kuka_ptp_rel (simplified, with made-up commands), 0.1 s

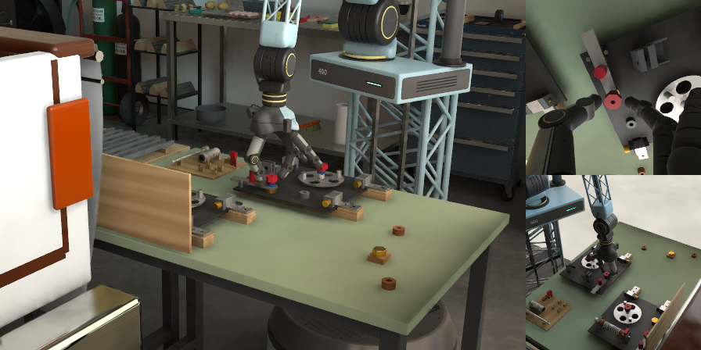R joints -14 36 3 132 -9 12 -151, 505 133 74, 0 0 -100, -100 5 0, 39, tips 0 -32 176, 30 123 158, 0 30 178, -30 125 157. Torso joints 572. Base. Camera 1646 1548 674, -59 -75 -32, -79 61 2

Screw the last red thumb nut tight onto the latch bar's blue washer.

PTP_REL {A1 -0.01, A2 0.02, A3 0.01, A4 -0.03, A5 -0.05, A6 0.02, A7 -0.05}
GRIP(28.7)
SET_thumb({thumb_x 0.0, thumb_y 3.5, thumb_z 0.0})
SET_middle({middle_x 0.0, middle_y -3.5, middle_z 0.0})
